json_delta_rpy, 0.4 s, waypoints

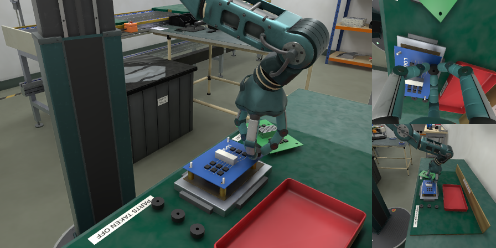R 458 182 86, 0 0 -100, 100 0 0, 19, tips 0 -19 151, 15 9 151, -15 9 151. Base. Camera 842 -242 428, -75 49 -46, 55 84 0

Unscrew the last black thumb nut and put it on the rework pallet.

{"arm": {"position": {"x": -1.2, "y": -0.3, "z": 0.1}, "rotation": {"roll": 0.0, "pitch": -0.1, "yaw": 51.3}, "grip": 0.03, "thumb": {"thumb_x": 0.0, "thumb_y": 7.8, "thumb_z": -3.6}, "index": {"index_x": -10.1, "index_y": -5.8, "index_z": -5.1}, "middle": {"middle_x": 10.6, "middle_y": -6.2, "middle_z": -5.1}}, "base": {"forward": -0.2, "left": 0.0, "turn_left": 0.0}}
